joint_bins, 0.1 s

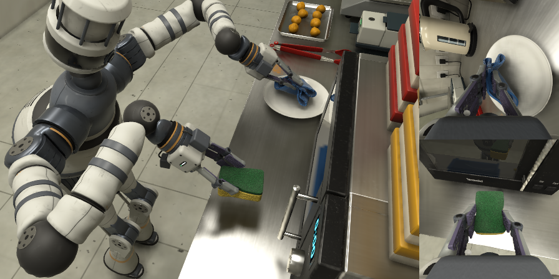R joints 133 46 101 125 -110 -87 69, 478 -130 105, 76 11 -64, 16 -99 2, 52. L joints 135 55 85 117 -128 -82 1, 554 263 80, 82 20 -54, -45 -35 -82, 9. Torso joints 378. Camera 571 -555 711, -21 63 -75, 95 31 0

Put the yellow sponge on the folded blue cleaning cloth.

128 121 130 124 130 133 122 107 125 119 123 131 118 118 133 0 127
